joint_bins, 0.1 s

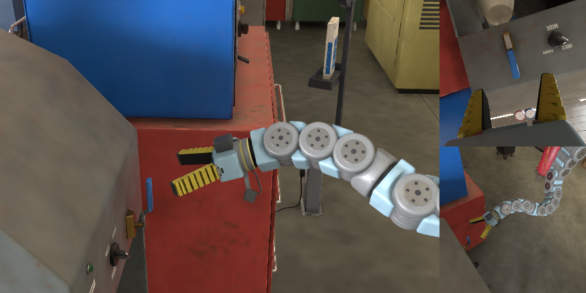R joints 17 2 -26 28 -10 -18 -46, 778 -11 980, 95 2 -31, -2 100 0, 92. Torso joints 272. Base. Camera 638 969 1533, 5 -89 -45, -100 -6 0

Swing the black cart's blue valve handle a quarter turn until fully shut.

129 128 128 127 128 128 128 191 128 128 128 128
